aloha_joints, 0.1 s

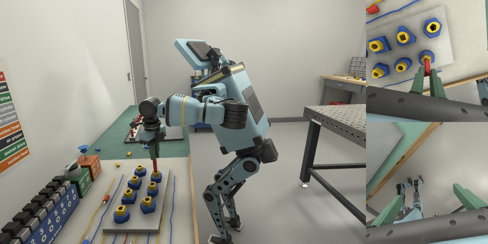R joints 160 66 -85 123 -48 115 -113, 307 -303 331, 0 0 -100, 0 -100 0, 110. L joints 111 136 -78 118 -82 94 -19, 136 620 130, 0 0 -100, -4 -100 0, 13. Torso joints 397. Base. Camera -337 1185 528, 48 -81 -33, -87 -49 -4
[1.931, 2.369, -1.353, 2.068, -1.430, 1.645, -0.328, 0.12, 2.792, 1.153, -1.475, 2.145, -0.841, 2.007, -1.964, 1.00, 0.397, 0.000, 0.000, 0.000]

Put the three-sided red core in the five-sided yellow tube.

[1.937, 2.371, -1.375, 2.072, -1.442, 1.629, -0.328, 0.00, 2.795, 1.152, -1.474, 2.143, -0.839, 2.009, -1.963, 1.00, 0.396, 0.000, 0.000, 0.000]
